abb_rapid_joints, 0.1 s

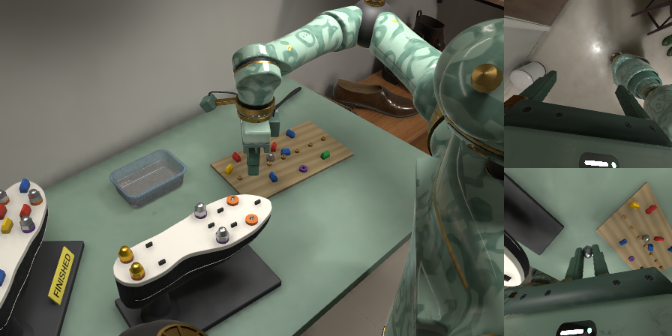R joints 107 62 -95 121 -122 108 7, 435 -271 141, 1 1 -100, 31 -95 0, 18. L joints 126 13 70 109 23 116 14, 202 579 301, 0 0 -100, 0 -100 0, 110. Torso joints 259. Base. Camera 273 466 787, 16 -74 -66, -97 -23 2
T_ROB_R: MoveAbsJ [107.1,62.2,-94.7,121.2,-121.7,107.5,6.7], vmax, fine, tool0;
T_ROB_R: g_MoveTo 17.7;
T_ROB_L: MoveAbsJ [126.1,12.6,69.7,109.3,23.5,116.0,13.9], vmax, fine, tool0;
T_ROB_L: g_MoveTo 110.0;
Set_torso [258.7];
Set_base [0.0,0.0,0.0];

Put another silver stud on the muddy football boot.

T_ROB_R: MoveAbsJ [112.0,55.8,-92.6,120.0,-118.1,112.6,1.0], vmax, fine, tool0;
T_ROB_R: g_MoveTo 0.4;
T_ROB_L: MoveAbsJ [126.1,12.6,69.7,109.2,23.5,116.0,13.9], vmax, fine, tool0;
Set_base [-0.1,-0.1,0.0];
